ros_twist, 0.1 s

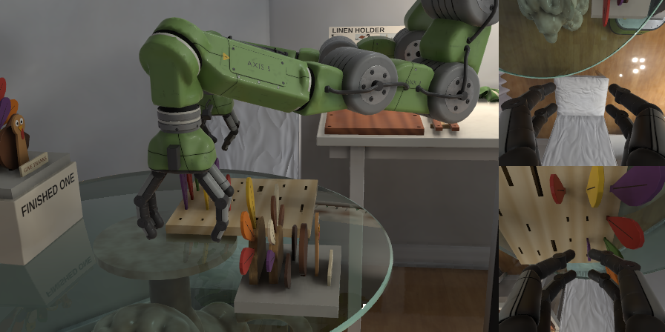R 600 -222 167, -1 -25 -97, 100 -1 -1, 18, tips 18 -17 146, 18 17 146, -18 17 147, -18 -17 146. L 503 502 259, 1 0 -100, -100 0 -1, 79, tips 18 48 147, 18 -47 147, -18 -47 147, -18 47 147. Base. Camera 267 1365 651, 15 -93 -32, -99 -15 -3

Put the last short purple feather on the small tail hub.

right_twist: {linear: {x: 0.045, y: -0.086, z: -0.069}, angular: {x: 0.00, y: 0.00, z: 0.00}}
right_gripper: {position: 0.018}
right_thumb: {thumb_x: 0.000, thumb_y: 0.000, thumb_z: 0.000}
right_index: {index_x: 0.000, index_y: 0.000, index_z: 0.000}
right_middle: {middle_x: 0.000, middle_y: 0.000, middle_z: 0.000}
right_ring: {ring_x: 0.000, ring_y: 0.000, ring_z: 0.000}
left_twist: {linear: {x: 0.000, y: 0.000, z: 0.000}, angular: {x: 0.00, y: 0.00, z: 0.00}}
left_gripper: {position: 0.080}
left_thumb: {thumb_x: 0.000, thumb_y: 0.000, thumb_z: 0.000}
left_index: {index_x: 0.000, index_y: 0.000, index_z: 0.000}
left_middle: {middle_x: 0.000, middle_y: 0.000, middle_z: 0.000}
left_ring: {ring_x: 0.000, ring_y: 0.000, ring_z: 0.000}
cmd_vel: {linear: {x: 0.000, y: 0.000}, angular: {z: 0.00}}
